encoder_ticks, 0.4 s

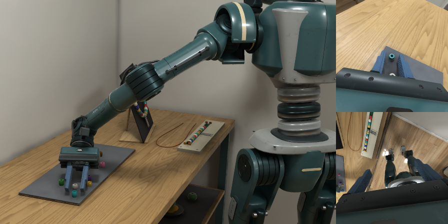R joints 97 4 -73 110 103 -104 108, 284 49 361, 0 0 -100, 0 -100 0, 110. L joints -49 58 20 72 40 -97 -37, -34 683 33, -80 20 -56, 25 97 -1, 31. Torso joints 495. Base. Camera -1216 732 601, 93 -24 -28, -24 -97 4
3153,2097,1214,3301,3219,870,3282,110,1493,2710,2277,2865,2508,946,1628,31,495,0,0,2048

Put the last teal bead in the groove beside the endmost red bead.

3153,2097,1214,3301,3218,870,3282,110,1518,2706,2253,2843,2500,960,1626,31,495,0,0,2048
